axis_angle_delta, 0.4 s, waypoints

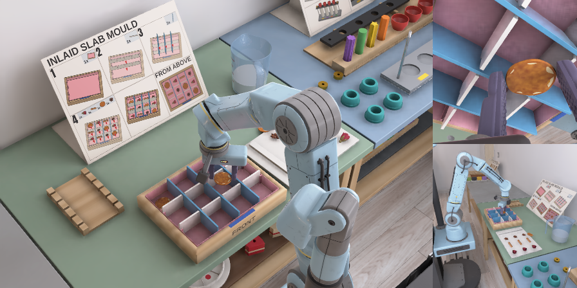R 442 -32 863, 0 0 -100, -71 -71 0, 43. Base. Camera -341 642 2014, 53 -46 -71, -65 -76 0

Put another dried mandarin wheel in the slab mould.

position: 0.1 0.1 -0.4; rotation: 0.35 -0.66 0.67 0.2; gripper: 3.7
base: 0.0 0.0 0.0
